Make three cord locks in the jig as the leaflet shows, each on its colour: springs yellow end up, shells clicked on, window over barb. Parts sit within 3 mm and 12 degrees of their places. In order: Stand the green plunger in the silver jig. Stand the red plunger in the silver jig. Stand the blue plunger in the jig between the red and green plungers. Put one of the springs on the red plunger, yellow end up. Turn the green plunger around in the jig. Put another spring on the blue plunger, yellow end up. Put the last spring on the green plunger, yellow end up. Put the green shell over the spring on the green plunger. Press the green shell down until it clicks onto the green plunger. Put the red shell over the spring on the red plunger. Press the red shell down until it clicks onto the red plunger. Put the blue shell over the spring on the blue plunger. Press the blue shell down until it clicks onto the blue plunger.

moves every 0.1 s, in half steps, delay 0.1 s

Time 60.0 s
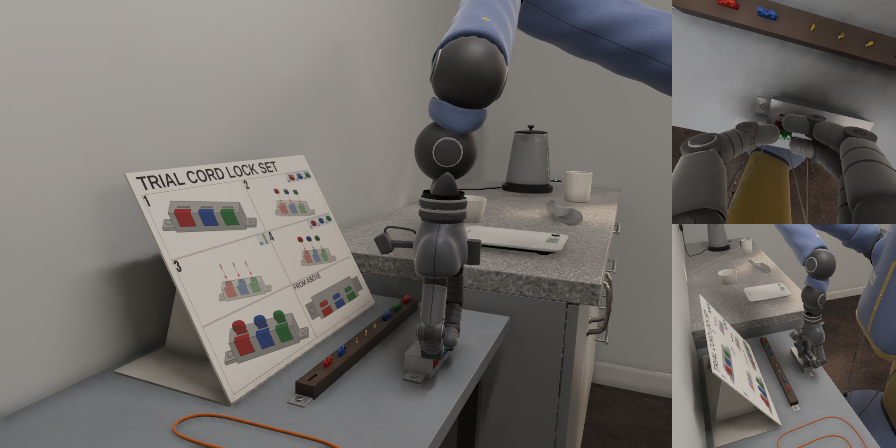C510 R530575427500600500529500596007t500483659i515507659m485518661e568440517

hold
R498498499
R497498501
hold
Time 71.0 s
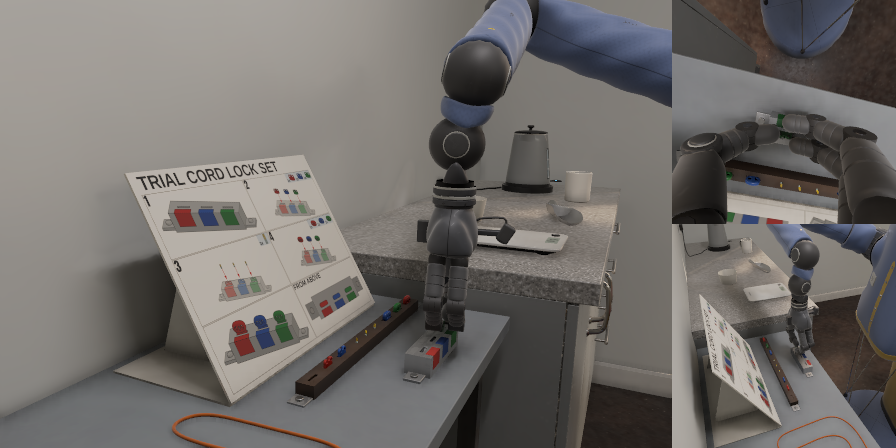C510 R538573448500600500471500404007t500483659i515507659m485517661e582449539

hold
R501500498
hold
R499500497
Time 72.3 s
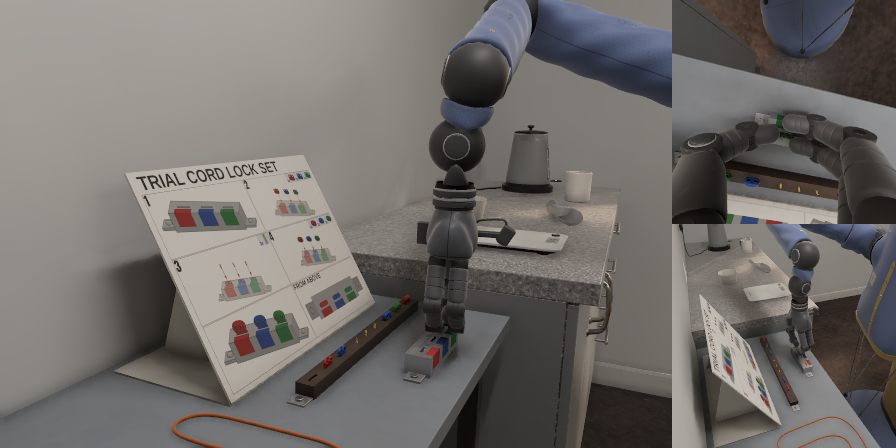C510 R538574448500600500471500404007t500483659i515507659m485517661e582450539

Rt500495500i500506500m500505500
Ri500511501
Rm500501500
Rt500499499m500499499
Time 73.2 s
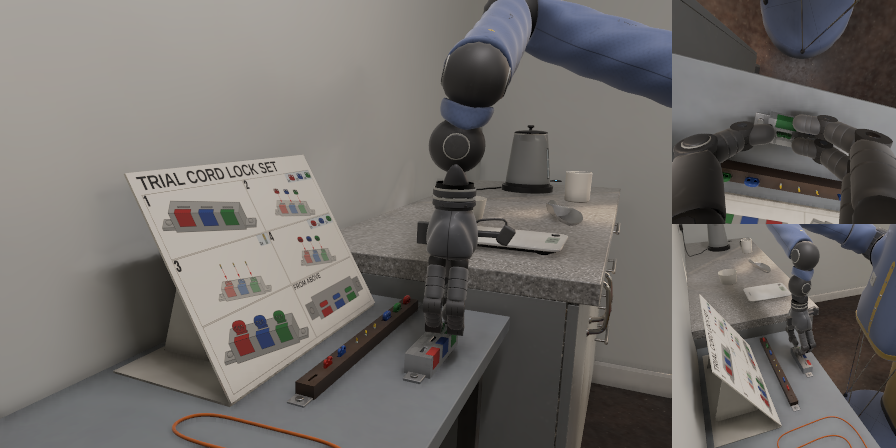C510 R538574448500600500471500404020t500478658i515520660m485521660e582450539

R472480481499494502500e494488487
R454486468498482503500t500505500i500495500m500495500e481492477
R437492458495468504500e471502474
R426496452493460508500t500505500i500495500m500495500e469510474
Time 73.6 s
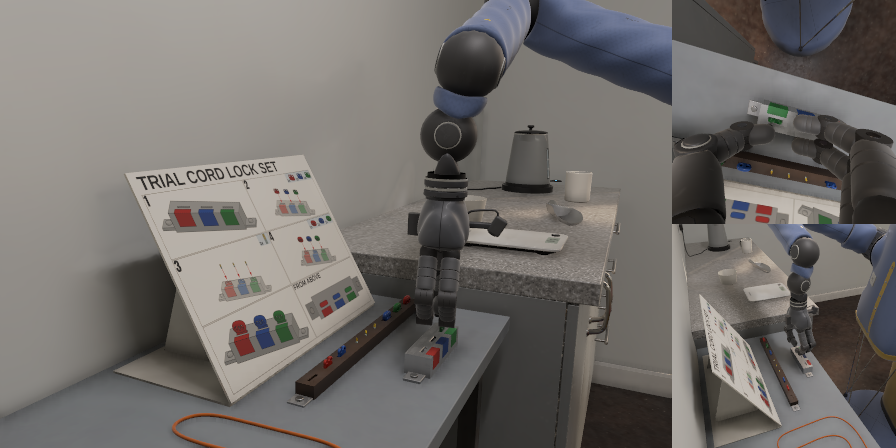C510 R532570444498600499477499403019t500479658i515519660m485520660e580447535

R418498449492458509500t500499500i500499500m500499500e467514473
R417498448492460509500t500501499i500498499m500498499e464516470
R415498447493460508500t500499500i500499500m500499500e462514466
R418500447492458509500t500502499i500498499m500498499e465514465
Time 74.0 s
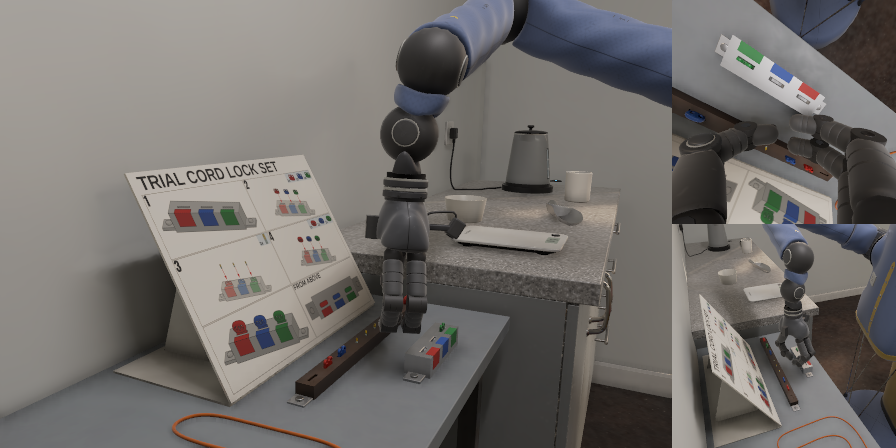C510 R515570434495600493507493401011t500482658i515515660m485516660e572449528

R423500450494456510500t500502501i500500501m500500501
R430502457494462510500t500501500i500499500m500499500
R444506465496476507500t500501501i500501501m500500501
R463510476497488505500
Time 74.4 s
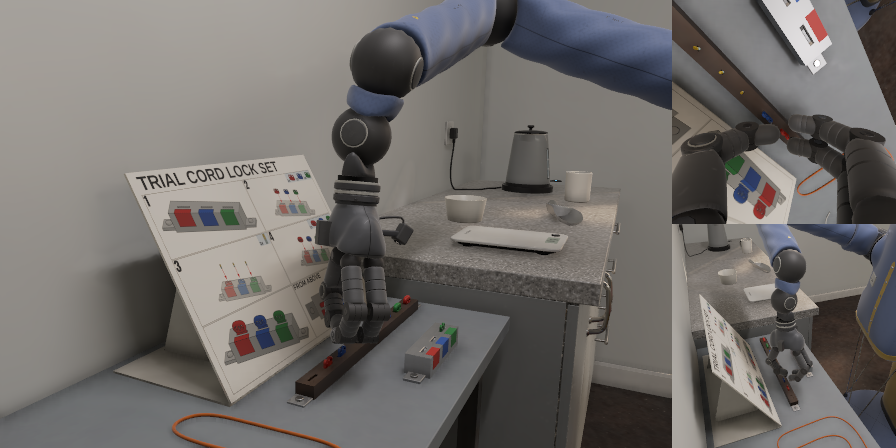C510 R498570424493599486537490408008t500484658i515514660m485515660e565451520

R480514486
R494512494499498502500
hold
hold
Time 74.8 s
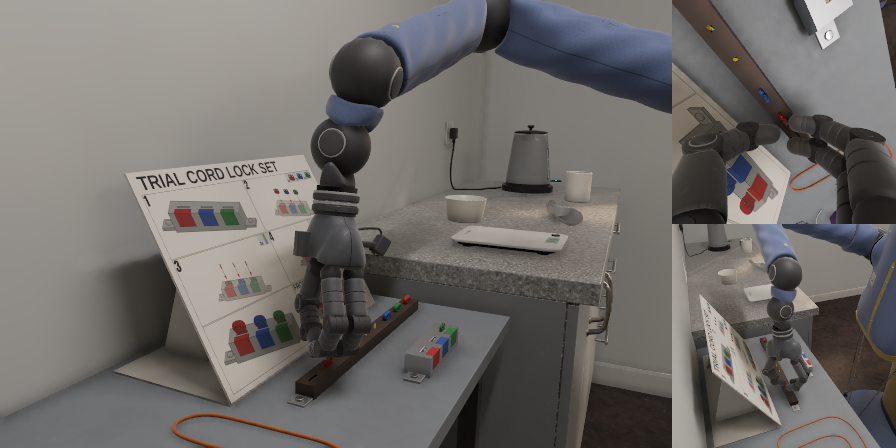C510 R493573421492598484543489410008t500484659i515515660m485515660e561454517

hold
hold
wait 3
R501502498
R499506497
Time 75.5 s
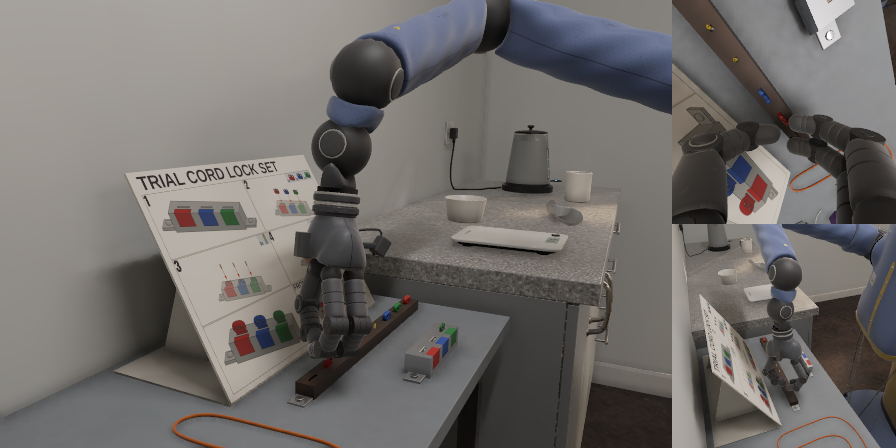C510 R493573421492598484543489410008t500484659i515515660m485515660e561454518

R499508497
R501510498
R501510498
R501508498
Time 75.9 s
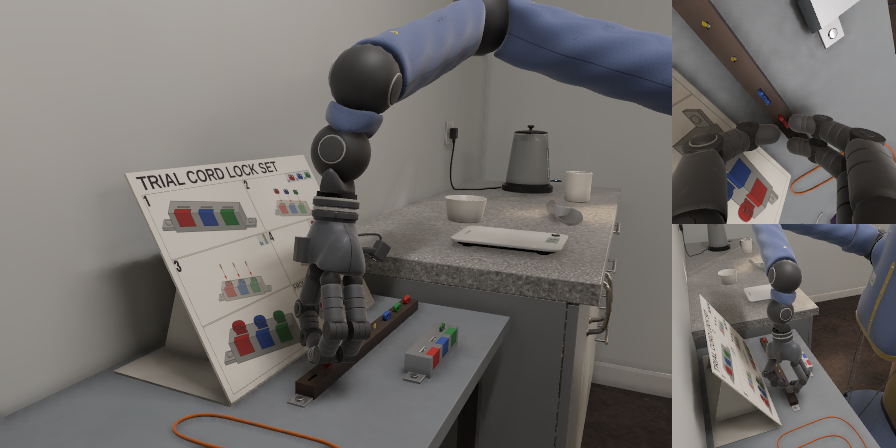C510 R493575421492598484543489410008t500484659i515515660m485515660e561455518

hold
R502500497
hold
R499500497t500504500i500495500m500495500
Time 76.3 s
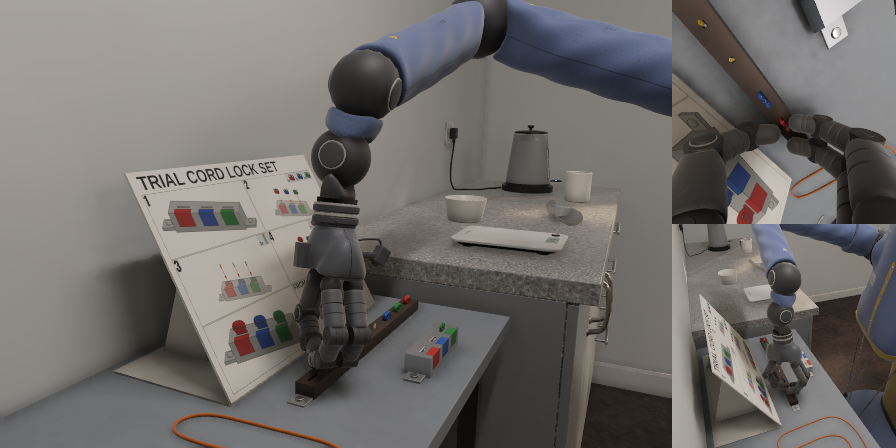C510 R493577421492598484543489410008t500484659i515515660m485515660e560456518

Rt500505500
Rt500505500i500494500m500494500
R501498498t500504500i500495500m500495500
Rt500500499i500499499m500499499
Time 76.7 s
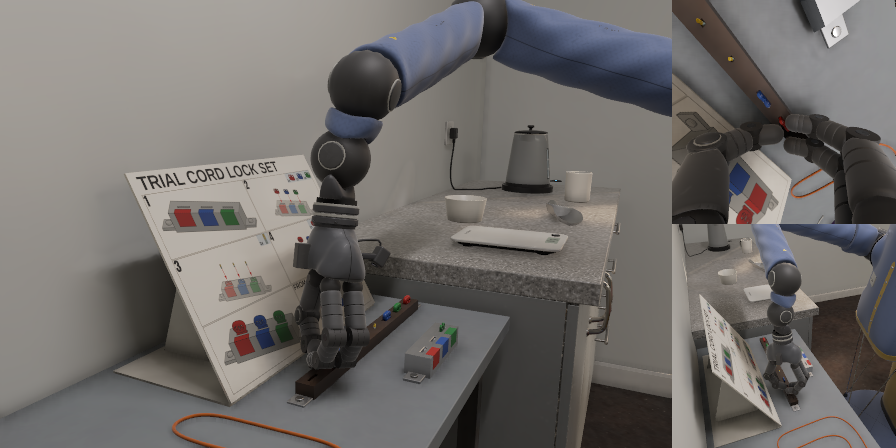C510 R493577420492598484543489410000t500488659i515510660m485510661e560457517

Rt500502499i500498499m500498499
Rt500503498i500496498m500497498
Rt500504498i500496498m500496498
R501498498
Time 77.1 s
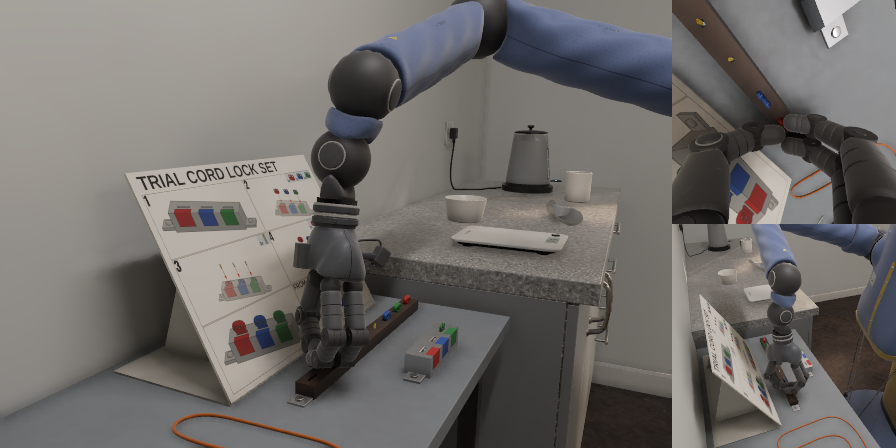C510 R493577420492598484543489410000t500490658i515508660m485507660e560457518

R501496498
R501490498
R505480499
R520470502e516478509
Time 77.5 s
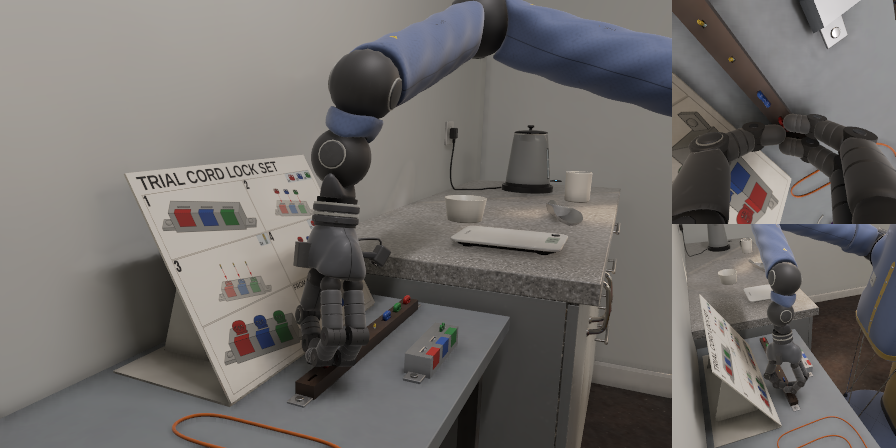C510 R493576421492598484543489410000t500490658i515508660m485505659e561456518

R537464508
R562472513
R584486519
R593494523i500495498e543492549
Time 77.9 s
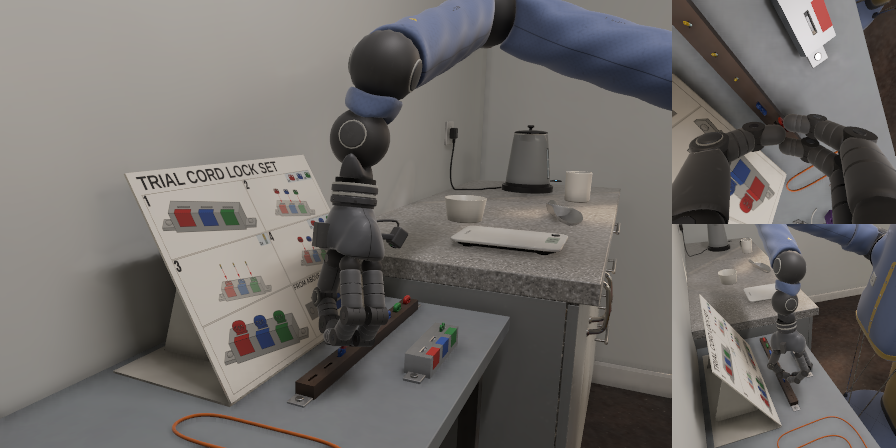C510 R501570422492598484543489410000t500490658i515508660m485505659e566451522

R592500522t500504498e543492546
R580504517
R562508513
R537512508
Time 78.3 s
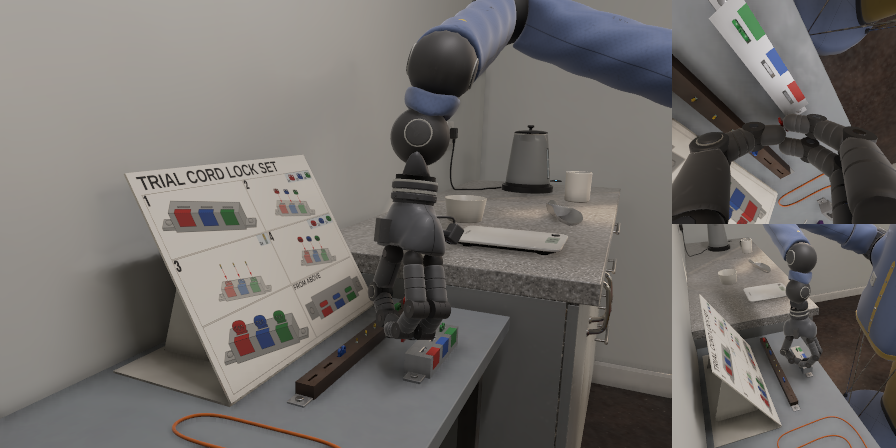C510 R520570427491598484543490410000t500490658i515508660m485505659e575449531

R517514503
R505510499
R502502497501500498500
hold
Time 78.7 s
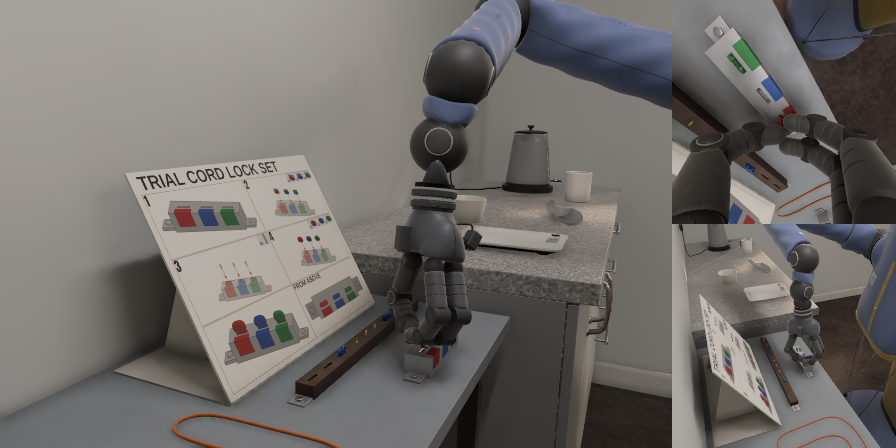C510 R525573429492598484543489410000t500491658i515508661m485505659e576451534

R499498497
hold
hold
hold
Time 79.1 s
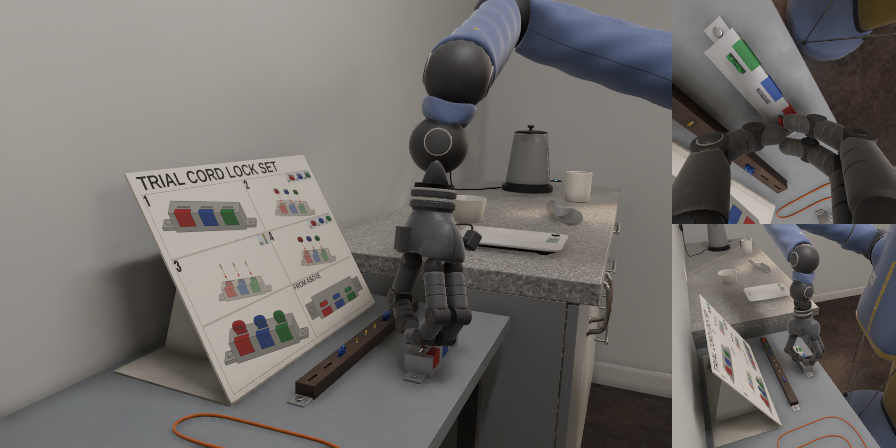C510 R525573429492598484543489410000t500491658i515508661m485505659e576451534

hold
R499500497
R499502497
R499504497
hold
R501502498
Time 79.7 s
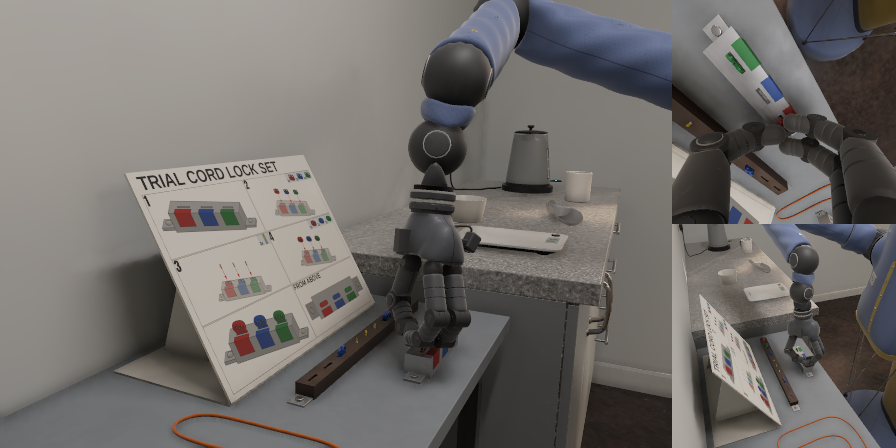C510 R525573429492598484543489410000t500491658i515508661m485505659e576452534

hold
hold
R499500497
hold
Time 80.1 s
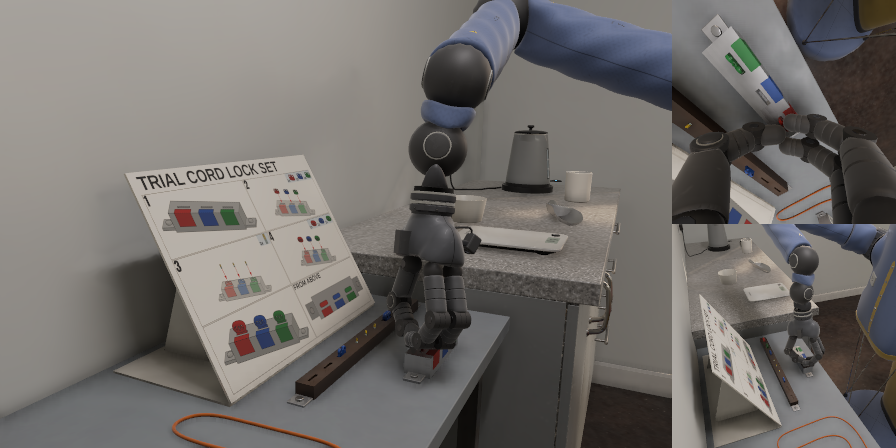C510 R525574429492598484543489410000t500491658i515508661m485505659e576452534

hold
hold
hold
hold
Rt500502499i500497499m500499500
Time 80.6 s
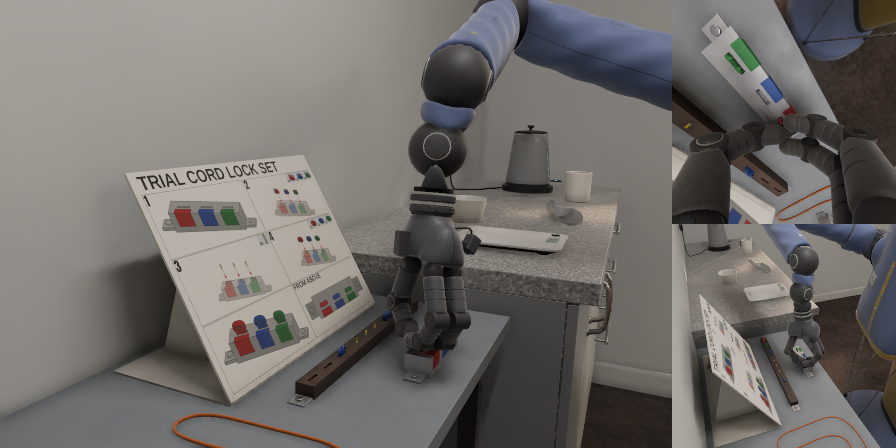C510 R525574429492598484543489410000t500491658i515508661m485505659e575452534

Rt500500499i500499500m500499500
Rt500498500i500502500m500502500
Rt500497500i500503500m500503500
Rt500496500i500505500m500505500
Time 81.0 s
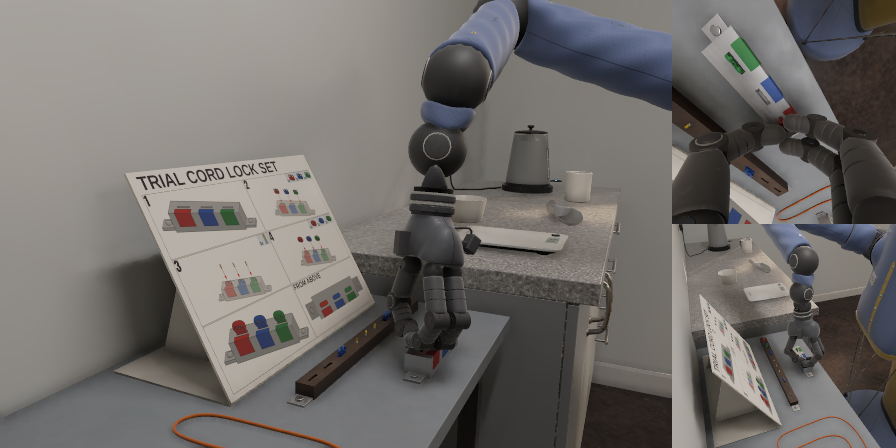C510 R525574429492598484543489410000t500489658i515509661m485506659e576452534

Rt500496500i500505499m500507500
Rt500497500m500506501
Rt500498500i500502500m500505501
hold
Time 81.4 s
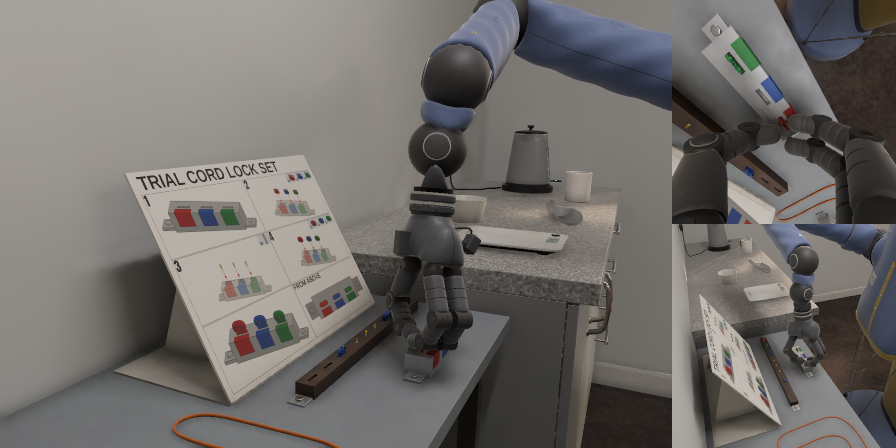C510 R525574429492598484543489410006t500485658i515514660m485512659e576452534

hold
R499496497
R499494497
R501490498
R501488498
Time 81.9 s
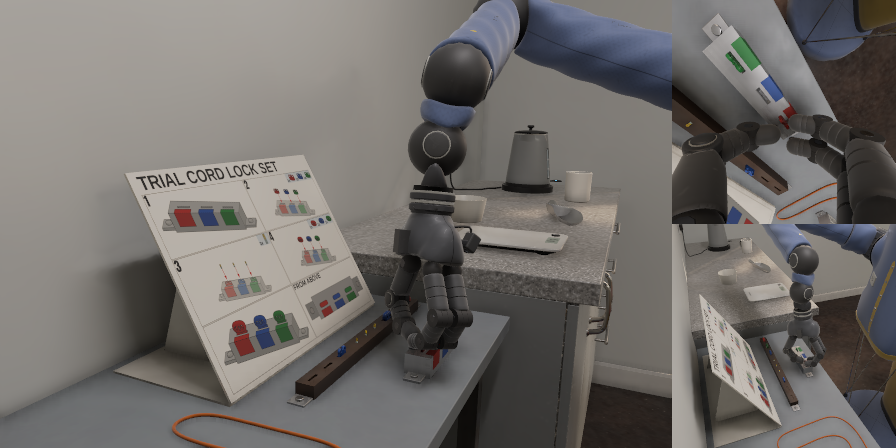C510 R525573429492598484543489410007t500485658i515514660m485514660e576452534

R502490497504500498500
R504494493508500495500
R506496490510500494500
R508496491512500495500
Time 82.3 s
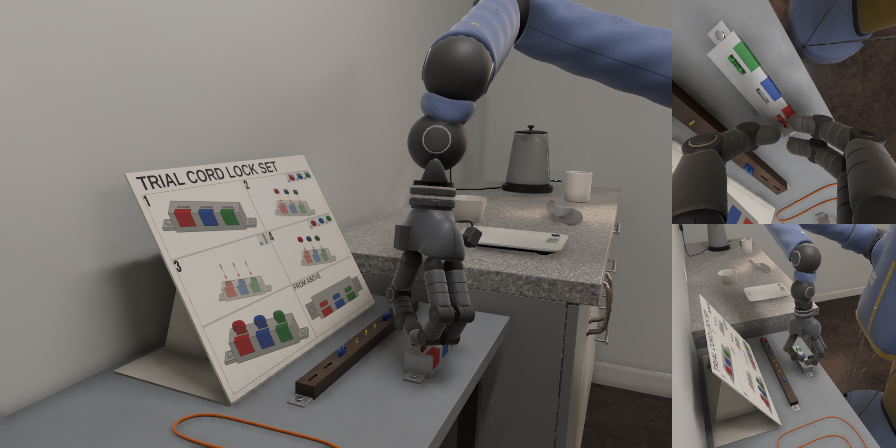C510 R525572428494599488543491410007t500485658i515514660m485514660e575450531

R508498491513500494500
R508500491514500492500
R506502490513500494500
R505502491509500496500
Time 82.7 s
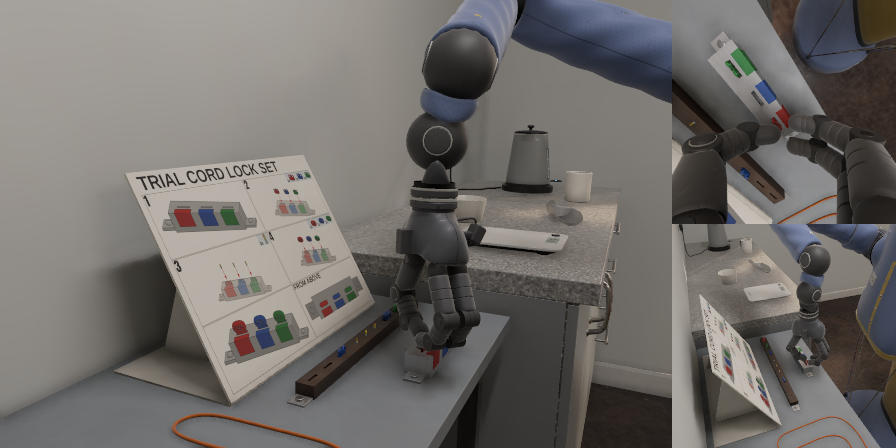C510 R527572427499600497542498410007t500485658i515514660m485514660e570445523

R505504496
R504506498503500499500e495498492
R501506498
hold
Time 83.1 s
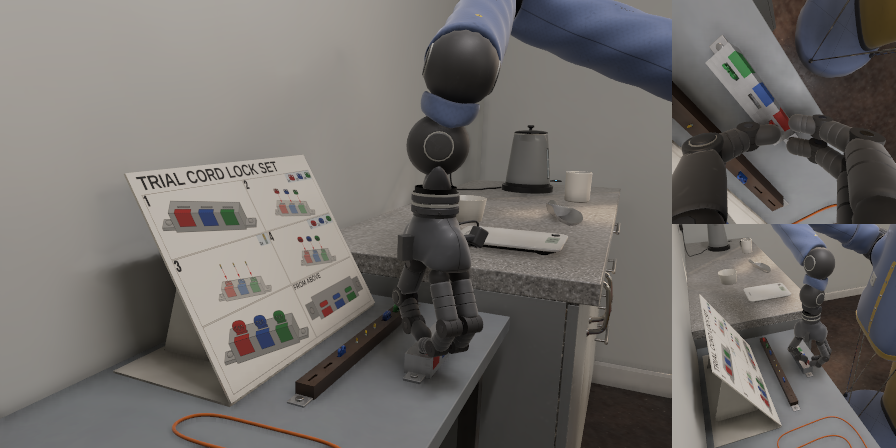C510 R528573426500600500542500409007t500485658i515514660m485514660e567444518

R499498497t500499501
hold
R501498498
Rt500499502
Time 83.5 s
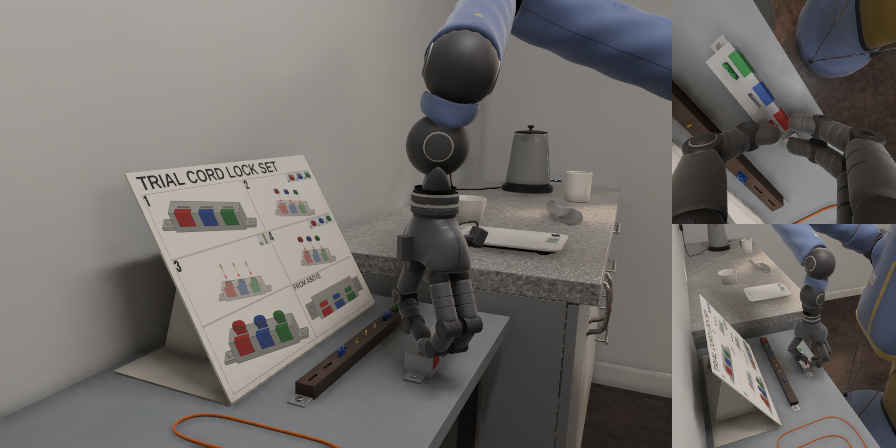C510 R528573426500600500542500409007t500485658i515514660m485514660e567443517

hold
Rt500499501
R499496497
R499488497
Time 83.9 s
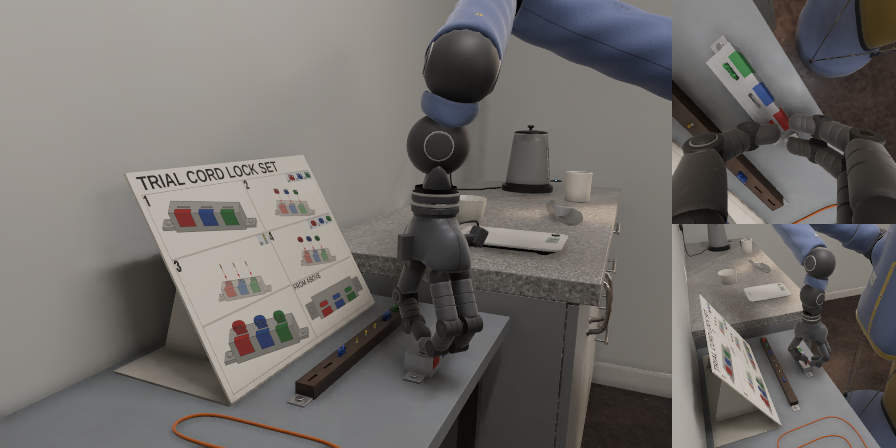C510 R528573426500600500542500409008t500484659i515514660m485514660e567443518

R488484497497500501500
R468486502496500502500
R446490505494500503500
R426494507490500506500
